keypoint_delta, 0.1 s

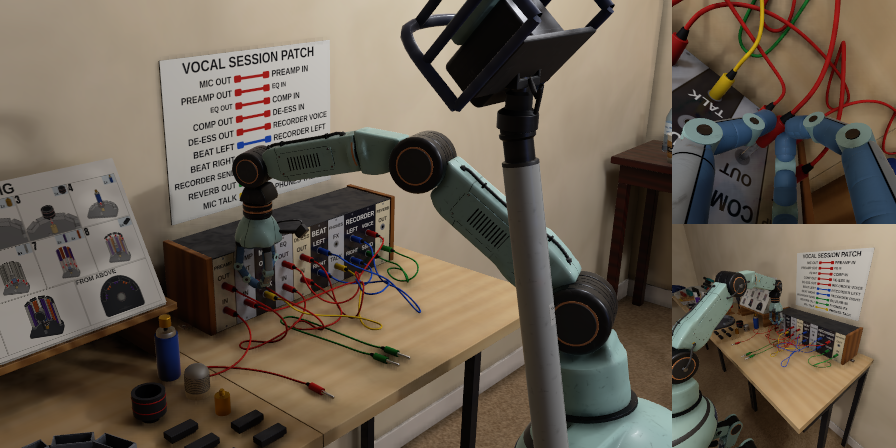R -161 672 1529, -1 100 2, -50 1 -87, 6, tips 0 -16 145, 7 6 143, -7 5 144. Base. Camera 782, 0 33 94, 100 0 0

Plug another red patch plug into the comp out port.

R500500500495499510490500503t501528482i493483491m502483494 B500500500
